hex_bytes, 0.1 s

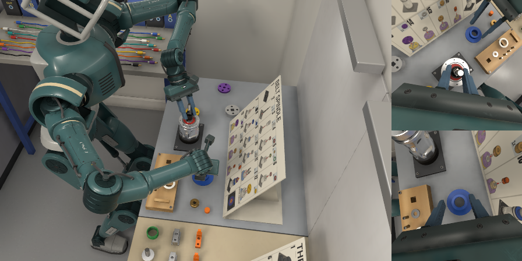R 34 1053 734, 6 86 50, 99 0 -12, 56. L -13 974 916, 28 86 -42, -84 1 -54, 26. Base. Camera 1103, 1 76 65, 100 -1 0

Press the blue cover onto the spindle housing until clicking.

8008008008008008007CA7EF80081C800800800DC4800800800
